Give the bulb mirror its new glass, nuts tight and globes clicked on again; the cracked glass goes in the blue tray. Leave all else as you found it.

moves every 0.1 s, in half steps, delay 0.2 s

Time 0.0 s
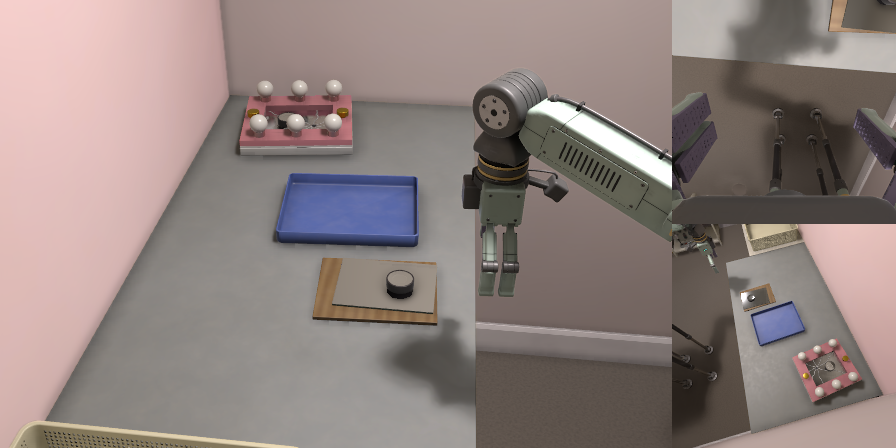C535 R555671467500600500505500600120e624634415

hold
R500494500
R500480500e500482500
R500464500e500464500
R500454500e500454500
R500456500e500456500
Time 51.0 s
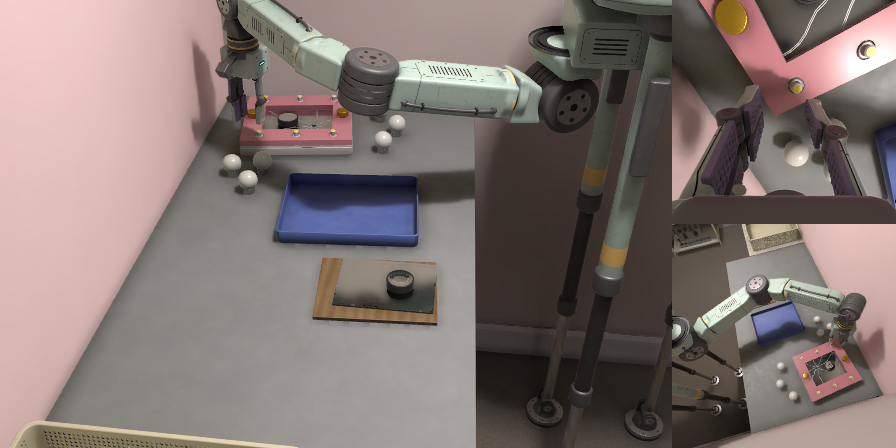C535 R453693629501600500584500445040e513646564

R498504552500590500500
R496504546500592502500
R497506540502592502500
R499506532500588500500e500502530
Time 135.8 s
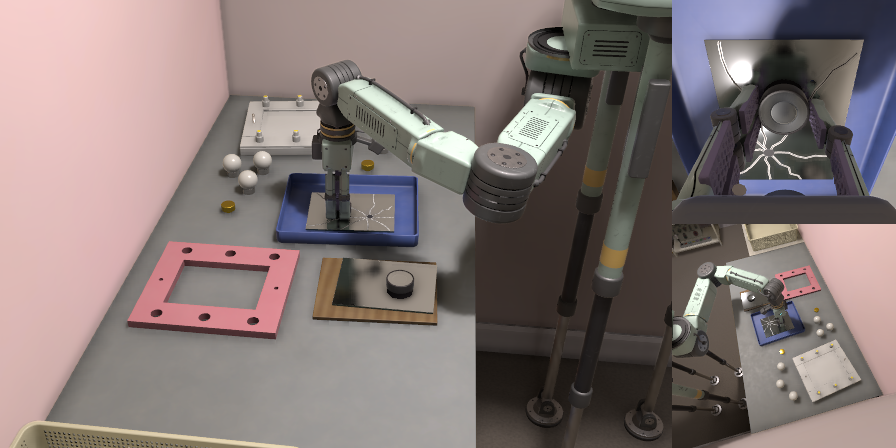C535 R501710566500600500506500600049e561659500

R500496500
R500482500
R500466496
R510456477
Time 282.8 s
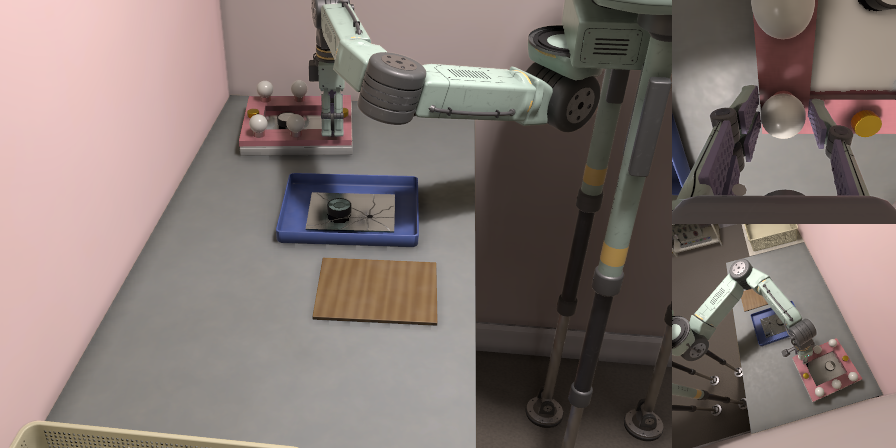C535 R497699628500600500500500600051e523640542

R500478500
R502456500
R502438498e510468503
R504424496e514458503
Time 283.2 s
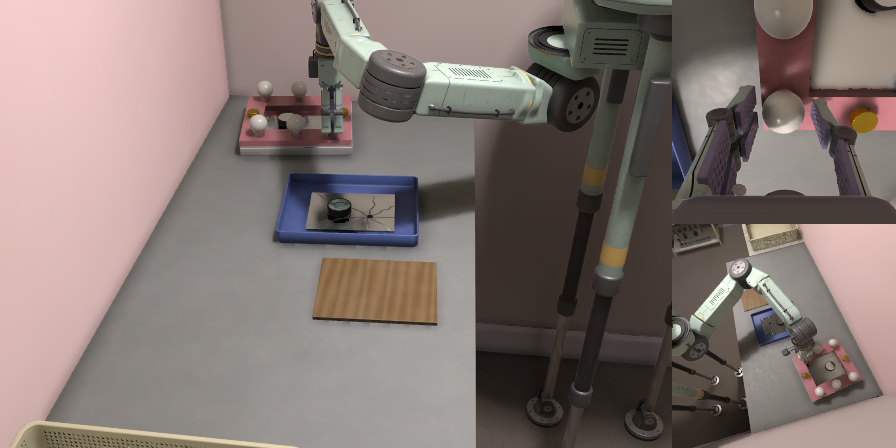C535 R497696628500600500500500600051e523639542

R506412496e514458503
R508406497500500500519e514460505
R510404497e515458507
R510412497e515460509
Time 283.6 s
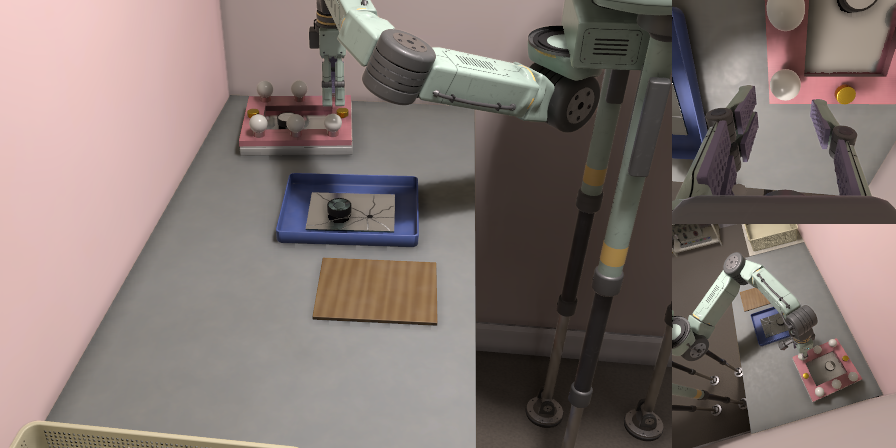C535 R498675628499600500500500600052e526628543

R508418497e513464511
R506436496e511472509
R506454498e507480507
R504472498e504488504
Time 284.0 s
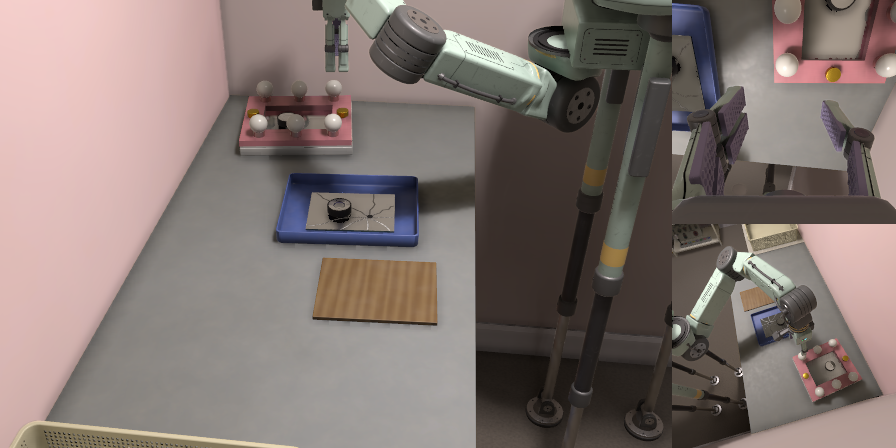C535 R500658627500600500500500600070e529621545

Re502494502
hold
hold
hold
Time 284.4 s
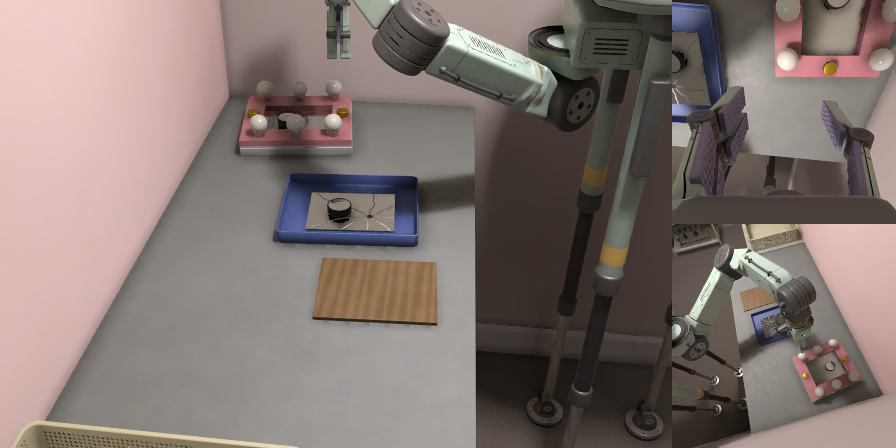C535 R501654627500600500500500600070e530619545

hold
hold
hold
hold
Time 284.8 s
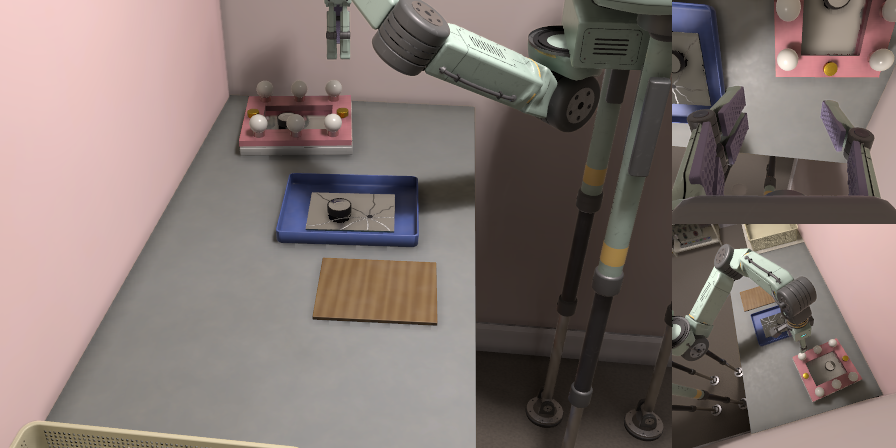C535 R501655627500600500500500600070e530619545

hold
hold
hold
hold
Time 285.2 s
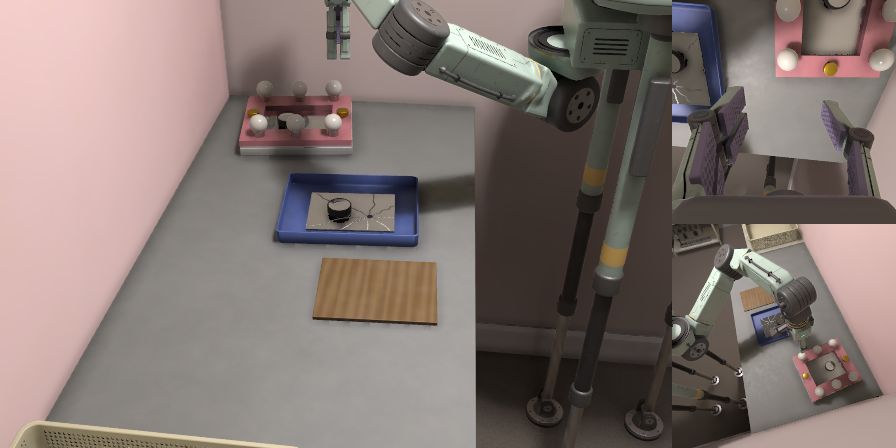C535 R501655627500600500500500600070e530619545

done
